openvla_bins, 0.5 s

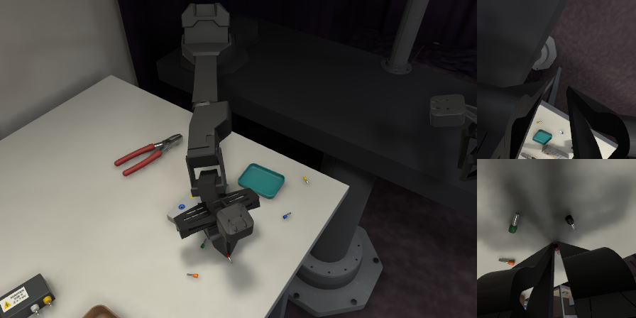R -22 173 696, 17 88 44, 89 -33 31, 5. L 401 20 668, -7 61 79, -28 75 -60, 27. Camera 1433, -1 -70 -71

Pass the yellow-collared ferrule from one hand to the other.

130 113 119 129 127 127 0 128 128 128 128 128 128 104
